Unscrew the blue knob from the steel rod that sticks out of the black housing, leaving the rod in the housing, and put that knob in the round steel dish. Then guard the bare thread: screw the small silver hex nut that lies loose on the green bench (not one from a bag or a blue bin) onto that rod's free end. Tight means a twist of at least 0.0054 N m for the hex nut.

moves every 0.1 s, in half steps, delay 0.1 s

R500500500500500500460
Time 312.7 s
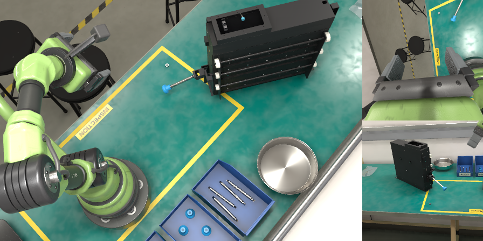C568 R438665346512579560568537437094

R511518504496512495460
R526544508487528486460
R543568513480544476469
R553582516480554470500
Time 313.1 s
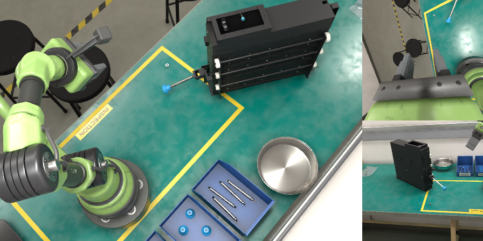C568 R441671348525582552561529426033

R558590518484554465500
R559592520491550465500
R558596522495542469500
R558600522499534474500
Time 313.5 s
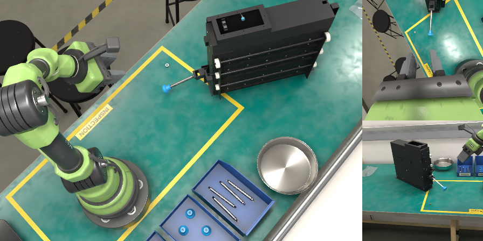C568 R451686351553577534540512409033

R560608526501526482500
R561616528503518492500
R561622529503512503500
R558626527503508512500
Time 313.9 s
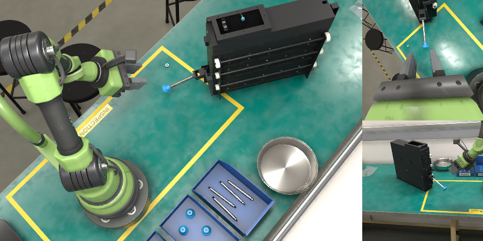C568 R462705356563573527529510405033

R549612522501506513500
R538590516
R526558508
hold
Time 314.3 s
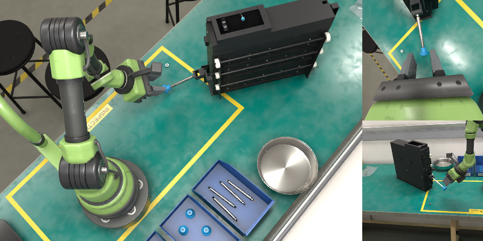C568 R469722359560576526526512404033

R505510502501500502500
hold
hold
hold
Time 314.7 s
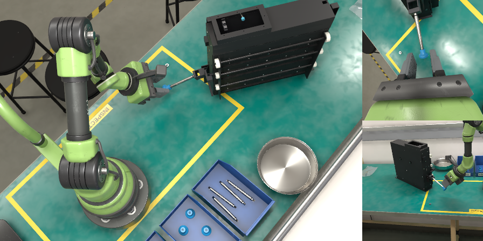C568 R470723359559576526526513404033

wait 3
R508514503499500498500
R515530509
R517538510501500497500
R516534511
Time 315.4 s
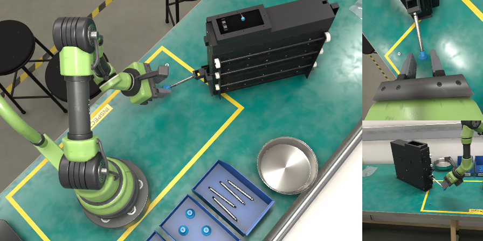C568 R472727360560576526526512404033

R511526506
R509518505
hold
hold
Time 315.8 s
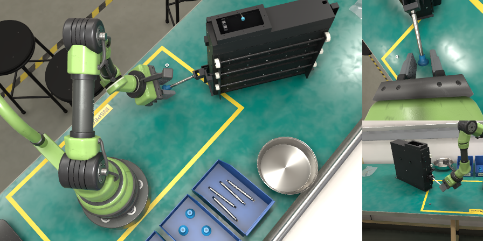C568 R473731361560575526526513404033

hold
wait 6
R500500500500500500485
hold
hold
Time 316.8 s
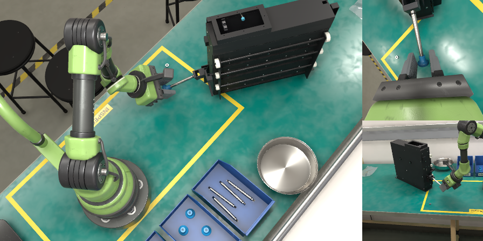C568 R473731361560575527526513404023

hold
R500500500490504498500
R502500499473510493493
R502500499458516490504
R502500499451520489500
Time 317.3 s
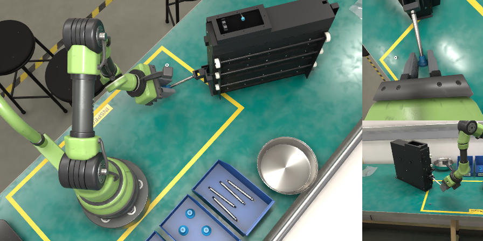C568 R473731361562576518523504403023

R499500498457518491500
R499500498472512495500
hold
hold
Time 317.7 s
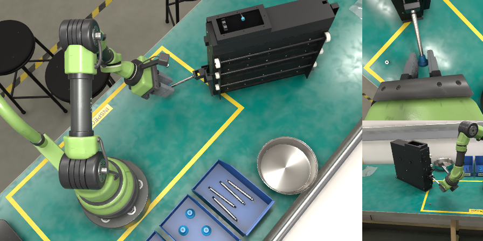C568 R473731361566575495513482403023

hold
hold
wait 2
R500500500498500501514
R500500500498500501510
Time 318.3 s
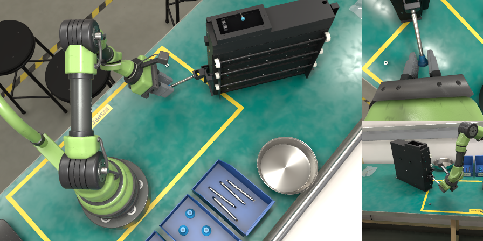C568 R473731361566575494513481403029

hold
hold
R500498500510496502500
R501494502527488506500
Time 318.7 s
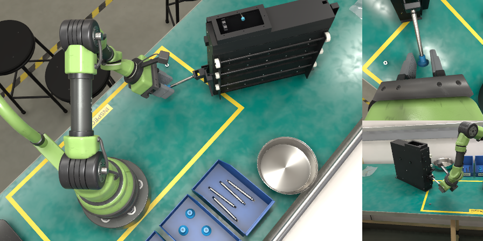C568 R473731361566575495514482403033

R501494502541482508500
R500496500549478511500
R503518503542482512500
R515554513528488509500
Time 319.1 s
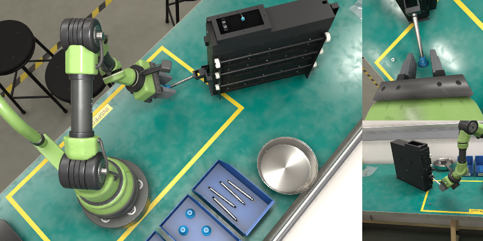C568 R474730361562576521525507403033

R518566520
R512548523
R495500513
R478452499
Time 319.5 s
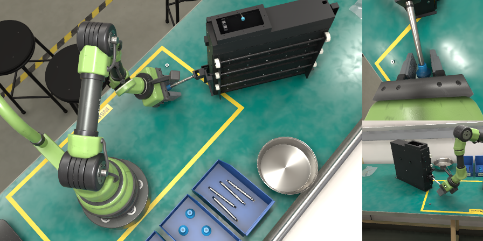C568 R476738364560576527527513404033

R474436485
R483452481
R501496488
R521546504
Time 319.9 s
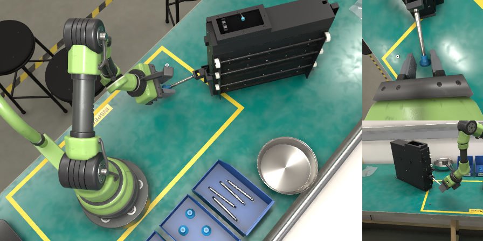C568 R473731362560576527527513405033

R526564515
R515546519
R497500512
R477452497
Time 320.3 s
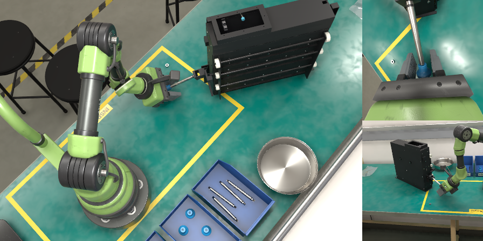C568 R476738364560576527527512404033

R474436485
R483452481
R501496488
R521546502
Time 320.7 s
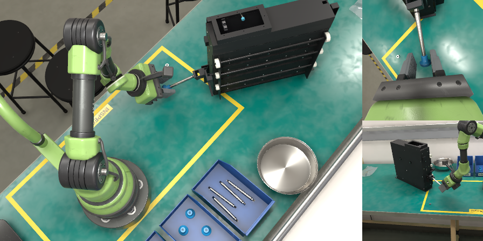C568 R473731362560576527527513405033

R525564513
R515546519
R497500512
R478452499
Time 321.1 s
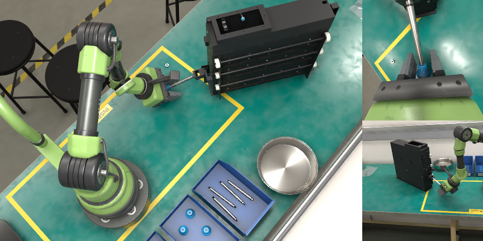C568 R476738364560576527527513404033

R474436485
R483452481
R501496488
R521546502
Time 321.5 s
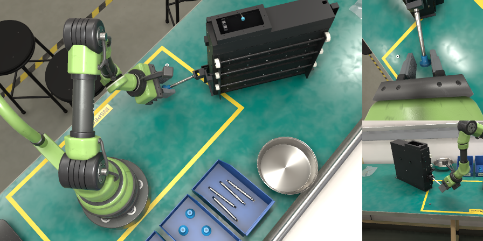C568 R473731362560576527527513405033

R525564513
R515546519
R497500512
R477452497
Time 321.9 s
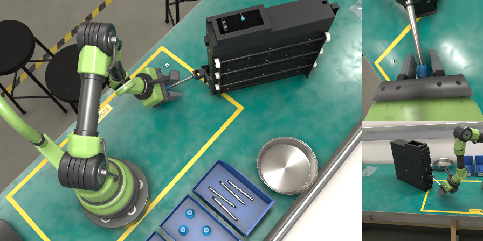C568 R476738364560576527527513404033

R474436485
R483452481
R501498488
R521546502
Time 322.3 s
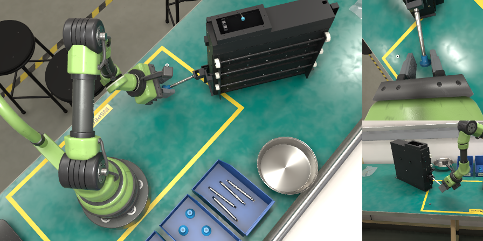C568 R473731362560576527527513405033

R525564513
R515546519
R497500512
R478452499
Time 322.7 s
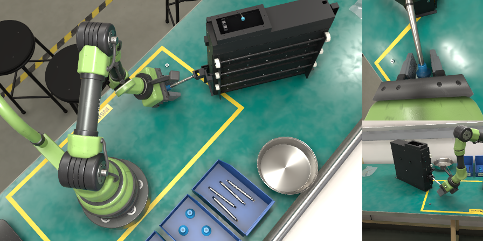C568 R476738364560576527527513404033

R474436485
R483452481
R493478484
hold
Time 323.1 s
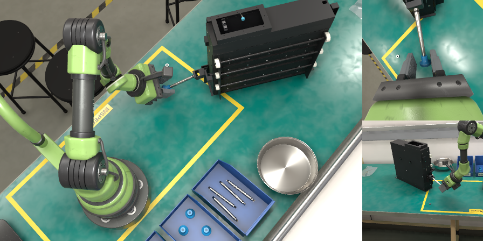C568 R473730361560576527527513405033

hold
hold
hold
R515534509
R525564517
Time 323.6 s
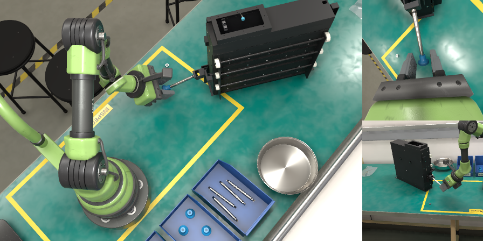C568 R473731361560576527527513405033

R523562522
R506528519
R487474506
R474438490
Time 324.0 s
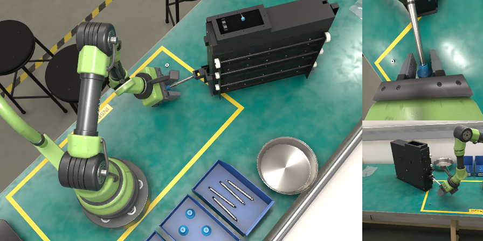C568 R475737364560576526527512404034

R477442482
R490470483
R511524495
R526560508
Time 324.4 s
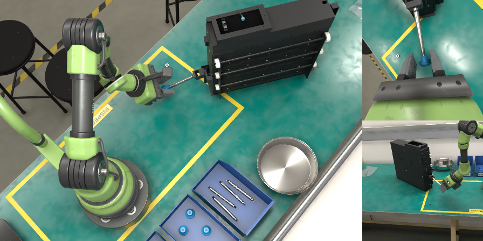C568 R473732361560576527527513405033

R522558519
R506526519
R487474506
R474438492
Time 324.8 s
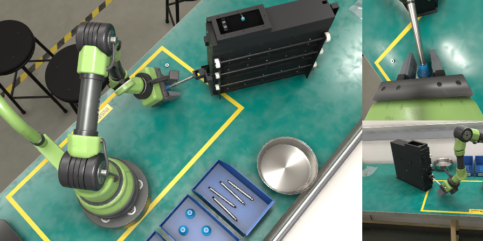C568 R475738364560576527527512404034

R477440482
R490470483
R511522495
R526560508
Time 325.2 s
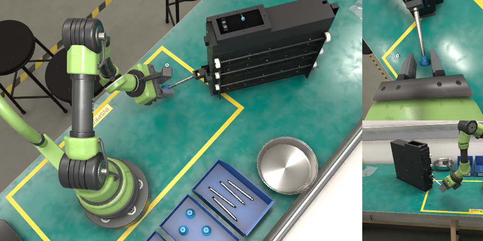C568 R473732361560576527527513405033

R522558519
R506528519
R487474506
R474438490
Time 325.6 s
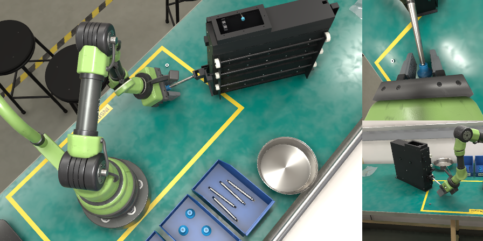C568 R475738364560576526527512404034

R477440482
R490470483
R511522495
R526560508
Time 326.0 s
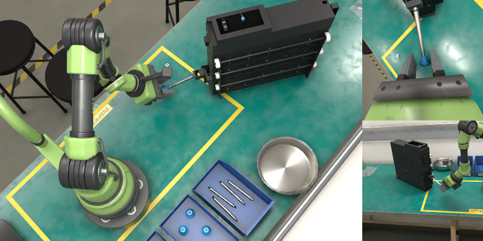C568 R473732361560576527527513405033

R522558519
R506528519
R487474506
R474438490
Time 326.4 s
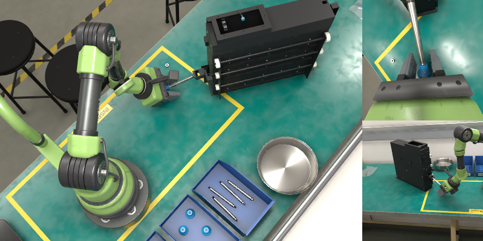C568 R475738364560576526527512404034

R477440482
R491470484
R512524497
R526560508
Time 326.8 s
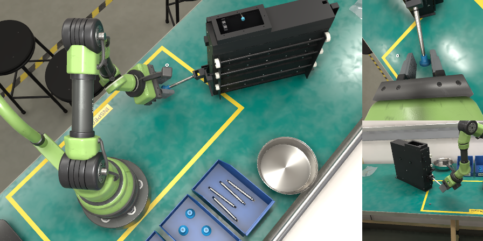C568 R473732362560576527527513405033

R521558517
R506526517
R487474506
R474438492
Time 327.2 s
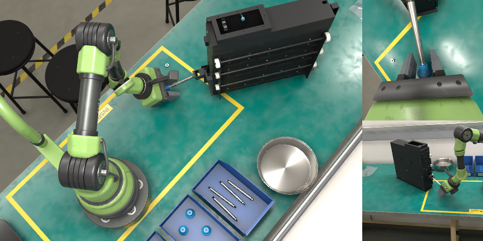C568 R475738364560576526527512404034

R477440482
R487464482
R499488487
R501498493
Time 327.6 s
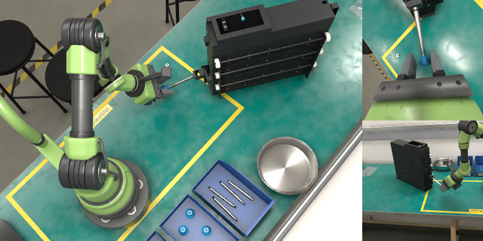C568 R472730361560576527527513405033

hold
hold
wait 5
R514532507
R524560515500502500500
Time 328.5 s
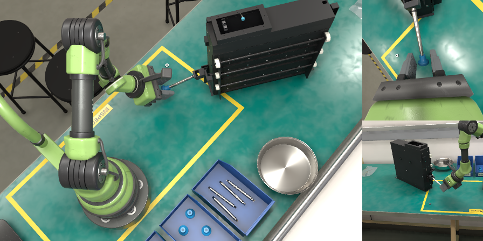C568 R472730361560576527527513405033

R520558520
R506526519
R487476506
R476442491
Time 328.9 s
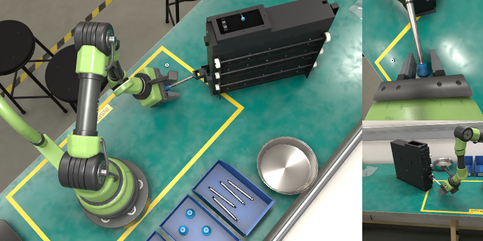C568 R475738364560576526526512404033

R479446483
R493474484
R511522495
R523556507
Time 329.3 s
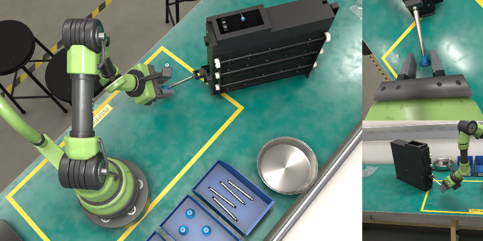C568 R473731361560576526526513404033

R519554518
R506524517
R487476506
R476442491
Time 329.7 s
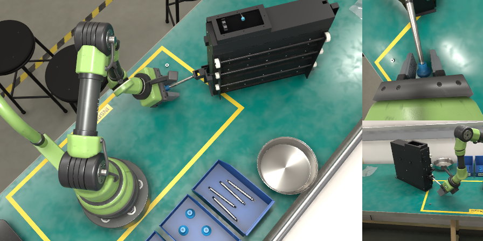C568 R475738364560576526526513404033

R479444483
R493472484
R511522495
R523558507
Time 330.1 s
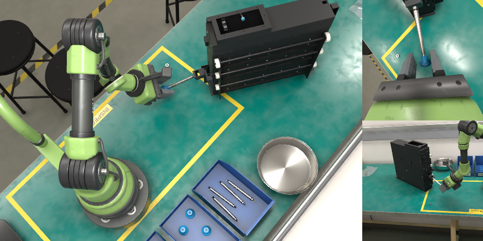C568 R472731361560576526526513404033

R519554518
R506524517
R487476506
R476442491
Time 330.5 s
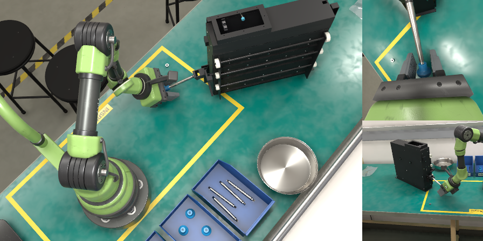C568 R475738364560576526526513404033

R479444483
R493472484
R511522495
R523556507
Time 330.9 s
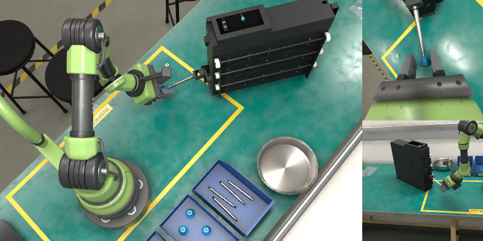C568 R472731361560576526526513404033

R518554516
R506524517
R487476506
R476442491
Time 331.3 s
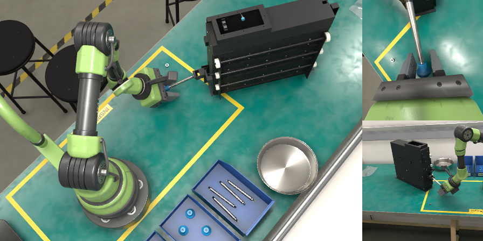C568 R475738364560576526526513404033

R479446483
R493472484
R511522495
R523556507
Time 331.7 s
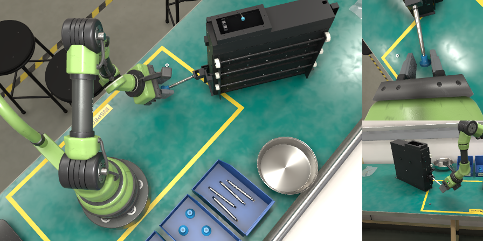C568 R472731361560576526526513404033

R519554518
R506524517
R487476506
R476442491
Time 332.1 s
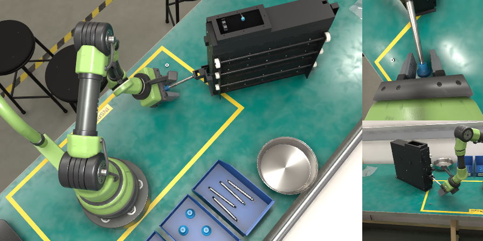C568 R475738364560576526526513404033

R479446483
R489468481
hold
hold
